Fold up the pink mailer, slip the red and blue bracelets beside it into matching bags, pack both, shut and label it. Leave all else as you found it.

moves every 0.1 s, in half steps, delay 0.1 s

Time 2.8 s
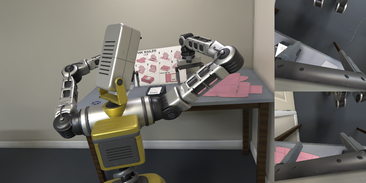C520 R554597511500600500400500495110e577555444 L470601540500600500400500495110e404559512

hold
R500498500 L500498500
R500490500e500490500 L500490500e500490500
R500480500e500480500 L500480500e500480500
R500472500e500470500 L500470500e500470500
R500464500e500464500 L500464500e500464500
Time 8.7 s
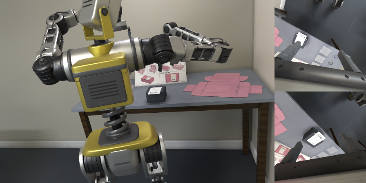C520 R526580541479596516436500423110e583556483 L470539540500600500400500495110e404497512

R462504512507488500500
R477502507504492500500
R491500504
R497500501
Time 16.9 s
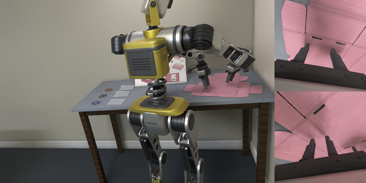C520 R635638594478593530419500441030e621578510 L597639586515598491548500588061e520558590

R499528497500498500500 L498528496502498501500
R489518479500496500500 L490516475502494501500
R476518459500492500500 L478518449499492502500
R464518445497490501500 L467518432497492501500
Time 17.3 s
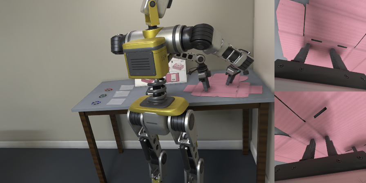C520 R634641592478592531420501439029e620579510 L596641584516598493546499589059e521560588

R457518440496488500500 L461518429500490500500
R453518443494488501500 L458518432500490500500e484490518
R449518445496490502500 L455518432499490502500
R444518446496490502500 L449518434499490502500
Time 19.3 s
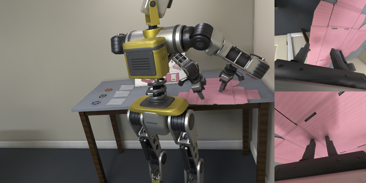C520 R614641570473592527431501427030e624583484 L575627536535586536531453583061e530555579

R495522492 L502536501499498502500e489538498
R495524492 L501568503e476574493
R495528492 L501572506500498500500e472576492
R495530492 L504558509e473558495
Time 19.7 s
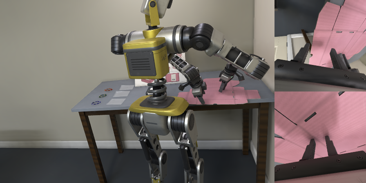C520 R614641570473592527431501427030e624583484 L575636536534587537530453583061e528563578

R495532492 L508538521e475542503
L512518531e473530514
L510492525e476520516
L506472513
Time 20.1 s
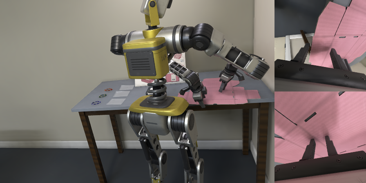C520 R614641570472592527431501427030e624583484 L577642541534586537529453583061e522572578

L507460511
L508458517497500501500
L512458526494500501500
L516462536490498501500
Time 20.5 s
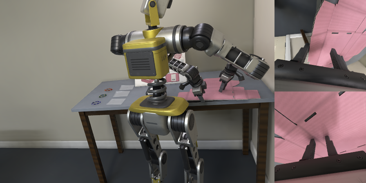C520 R614641570472592527431501427030e624583484 L577634543534587535530455584061e521571582

L519466545486498503500
L521472550486500503500
L521484553486500503500
L521496553486500503500
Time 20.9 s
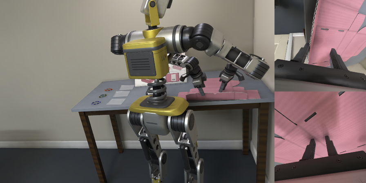C520 R614641570472592527431501427030e624583484 L580628551532591526532464588061e517567589

L520508555492498502500
L521518553
L517530548
L515540540
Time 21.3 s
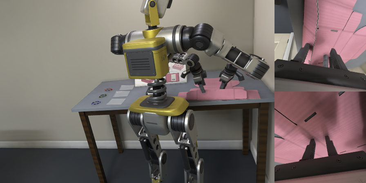C520 R614641570473592527431501427030e624583484 L584629560530593521531470590061e513566594

L510542530
L508542521
L507542519
hold
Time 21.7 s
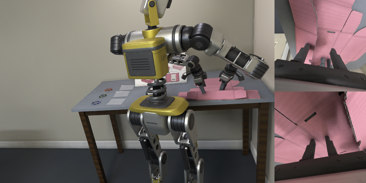C520 R614641570473592528431501427030e623583484 L585632564530593520532471590060e511567594

L503536514
hold
L504534512
Le503506495
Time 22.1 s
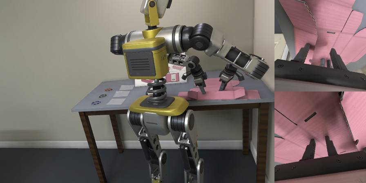C520 R614641570473592527431501427030e623583484 L586633564530593519532471590060e511567594

L503532511
L500524507
L490488496
L477446484503500499460
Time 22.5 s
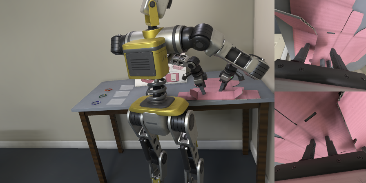C520 R614641570473592527431501427030e624583484 L585634565530593520532470590060e511567594

L462420470502500501500
L452424459498498503500e501466514
L438458441494498510500
L424490429491498515500
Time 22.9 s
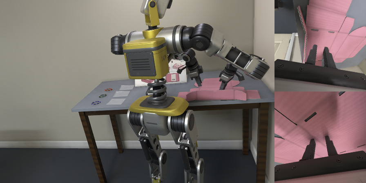C520 R614641570472592527431501427030e624583484 L577619557529594520532471590020e510562597

L418512424488498516500
L420522427488498516500
L434544443489498514500
L454566464491498511500
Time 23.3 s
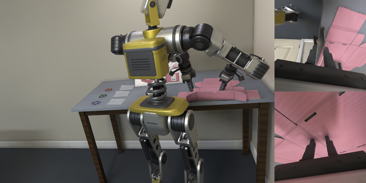C520 R614641570472592527431501427030e624583484 L560621542518598512533482593020e510566596

L484578499
L511574532499500502540e481514505
L538542561499500502540
L563506569500500500532
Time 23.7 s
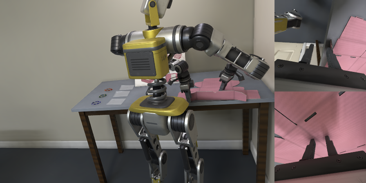C520 R614641570472592527431501427030e624583484 L557637543515598510533486593053e506572594

L591496542
L601498504500502500460
L579498486500502500460
L550498488500500500460
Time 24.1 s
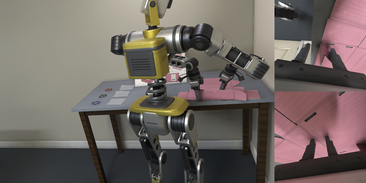C520 R614641570472592527431501427030e624583484 L575636549514599510533486593043e512570592

L524500496500500500482
hold
L503502502
hold
hold
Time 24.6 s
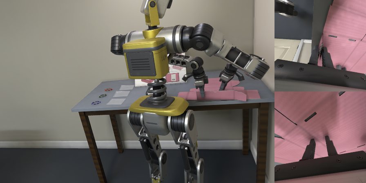C520 R614641570472592527431501427030e624583484 L579635548514598510533486593012e516570588

L502500501498500499513
L502494501
L500480500
L495446497
L491420495e507462516
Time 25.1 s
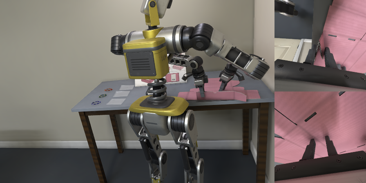C520 R614641570472592527431501427030e624583484 L579633548515598509533486593025e516569589

L495442497e507468511
L500480500
hold
hold
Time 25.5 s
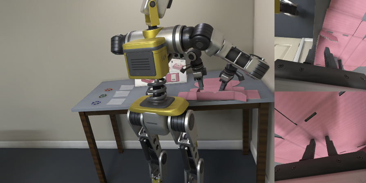C520 R614641570472592527431501427030e624583484 L577622547515598509533486593025e517563591

hold
hold
L503504502
hold
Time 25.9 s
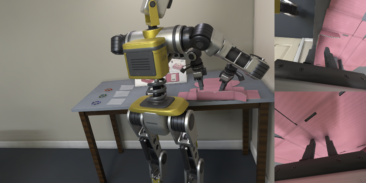C520 R614641570472592527431501427030e624583484 L577622547515598509533486593025e517563591

L503504502
hold
hold
hold
R499486486 L530502531499500502495
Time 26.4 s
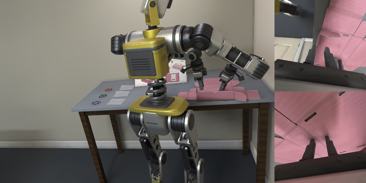C520 R614641570472592527431501427030e624583484 L578622547515598509533486593025e517564591

R503440480e523468481 L559508557496500500500
R508398486 L569528556488500497500
R510390480501498498490 L561554538481502493500
R512414453499492494500 L553572525479502492500
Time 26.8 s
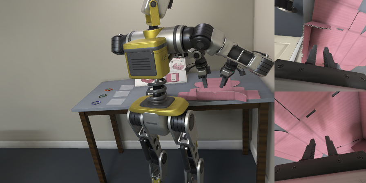C520 R615633568473593526431500427030e627578481 L585624555515599507533488594020e517564590

R515446422497486489500 L543574517484500492500
R513480400498480485500 L526562507489500495500
R513504391499476483500 L509546501
R513516388497476482500 L500534500
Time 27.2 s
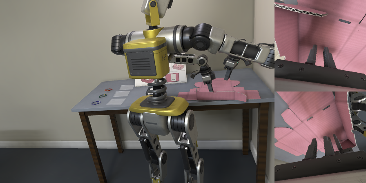C520 R618617553478595523439505421020e632567468 L596639560519598493533500594020e518571585

R514516386497476482500 L498526499
R515516387497476482500 L498526499
R517520393497476482500
R515538411498480485500
